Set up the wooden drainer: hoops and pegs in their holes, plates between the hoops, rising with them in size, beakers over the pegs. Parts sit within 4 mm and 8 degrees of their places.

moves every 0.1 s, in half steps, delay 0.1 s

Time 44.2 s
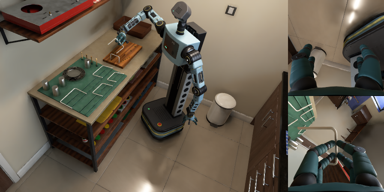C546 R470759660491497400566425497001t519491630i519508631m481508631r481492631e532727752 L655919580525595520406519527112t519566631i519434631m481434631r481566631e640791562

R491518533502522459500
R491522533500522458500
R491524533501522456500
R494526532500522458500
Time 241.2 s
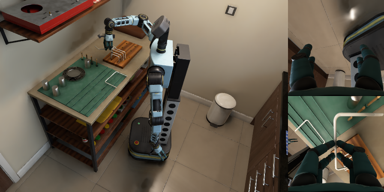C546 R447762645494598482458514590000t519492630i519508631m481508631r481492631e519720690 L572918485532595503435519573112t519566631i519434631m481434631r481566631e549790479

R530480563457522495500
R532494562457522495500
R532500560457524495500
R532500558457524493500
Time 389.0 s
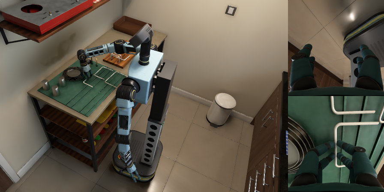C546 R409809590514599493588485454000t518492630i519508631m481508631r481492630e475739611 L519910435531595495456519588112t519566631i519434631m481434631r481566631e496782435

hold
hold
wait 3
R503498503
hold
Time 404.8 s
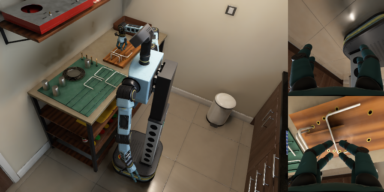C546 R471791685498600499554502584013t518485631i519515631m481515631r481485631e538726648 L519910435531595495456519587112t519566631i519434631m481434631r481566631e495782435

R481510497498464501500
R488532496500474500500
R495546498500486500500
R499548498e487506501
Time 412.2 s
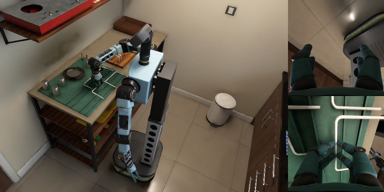C546 R434808568508600496588491453001t518492631i519509631m481508631r481492630e485743623 L519910435531595495456519588112t519566631i519434631m481434631r481566631e496782435

R503510501500500500500
hold
hold
hold
hold
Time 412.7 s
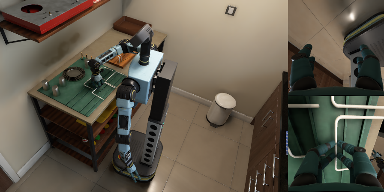C546 R434809568508600497588491453001t518492631i519509631m481508631r481492630e485743622 L519910435531595495456519588112t519566631i519434631m481434631r481566631e495782435

hold
R503500503
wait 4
R503498501
hold
hold
R501504502498500496500
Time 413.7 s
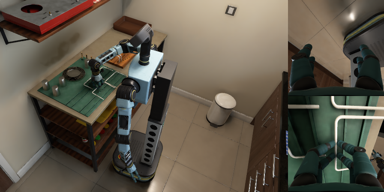C546 R434809569508600496588491453001t518492631i519509631m481508631r481492630e485743623 L519910435531595495456519588112t519566631i519434631m481434631r481566631e495782435

R499510503496498491500
R498516501493498488500
R498516501493498488500
R498514501
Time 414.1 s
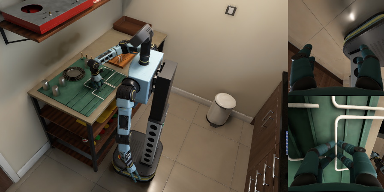C546 R434812569515599493588484455001t518492631i519509631m481508631r481492630e484745621 L519910435531595495456519588112t519566631i519434631m481434631r481566631e495782435

R501510502498498496500
R503508501
R503506501
hold
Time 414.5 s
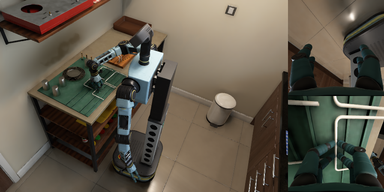C546 R434813569516599493588483455001t518492631i519509631m481508631r481492630e484745620 L519910435531595495456519588112t519566631i519434631m481434631r481566631e495782435

hold
hold
Rt500507497i500487494m500487493r500512494
Rt500502499i500496498m500495498r500504498
Rt500499500i500501500m500501500r500499500
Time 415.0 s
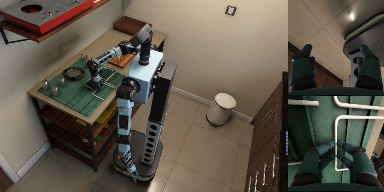C546 R434813569516599493588483455002t518492631i519509631m481509631r481491631e484745620 L519910435531595495456519588112t519566631i519434631m481434631r481566631e495782435

Rt500497500i500503500m500503500r500497500
Rt500496500i500504500m500504500r500496500
hold
Rt500497500m500503500
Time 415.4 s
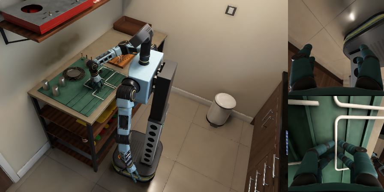C546 R434813569516599493588483455008t518488631i519513631m481512631r481488631e484745620 L519910435531595495456519588112t519566631i519434631m481434631r481566631e495782435

Rr500498500
Ri500501500
hold
R503496501
R499474503
R493448509
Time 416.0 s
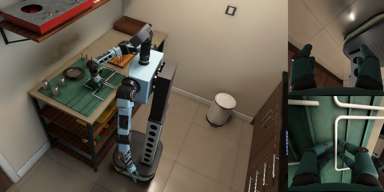C546 R434813569516599493588483455013t518486631i519514631m481514631r481486631e484745620 L519910435531595495456519588112t519566631i519434631m481434631r481566631e495782435

R474432526
R451430544501500502500t500499500
R434434560501502502500
R423438566
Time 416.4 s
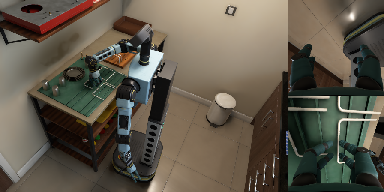C546 R429803574515599493588483455013t518485631i519514631m481514631r481486631e482740621 L519910435531595495456519588112t519566631i519434631m481434631r481566631e495782435

R420440569500502504500
R422444569
R433458562
R447480550502502504500
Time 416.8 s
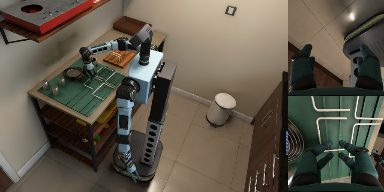C546 R415793585514599492588484455014t518485631i519514631m481514631r481486631e478734618 L519910435531595495456519588112t519566631i519434631m481434631r481566631e495782435

R465514532
R483540518
R496548506
R502540504
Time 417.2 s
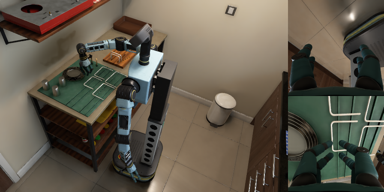C546 R410796590513599493587485454014t518485631i519514631m481514631r481486631e476735615 L519910435531595495456519588112t519566631i519434631m481434631r481566631e496782435

R503526501
hold
hold
hold
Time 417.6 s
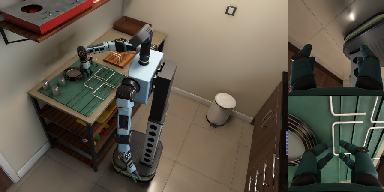C546 R410800591513599493587486454014t518485631i519514631m481514631r481486631e476737614 L519910435531595495456519588112t519566631i519434631m481434631r481566631e496782435

hold
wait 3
R502522499500498500500
R502544499
R503562501
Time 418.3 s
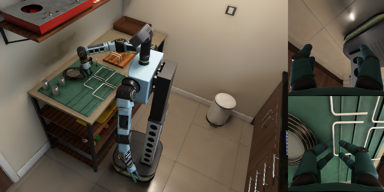C546 R409803590513599493588485454014t518485631i519514631m481514631r481486631e476738613 L519910435531595495456519588112t519566631i519434631m481434631r481566631e496782435

R503566501
R503554501
R503538501501500502500
R503518501
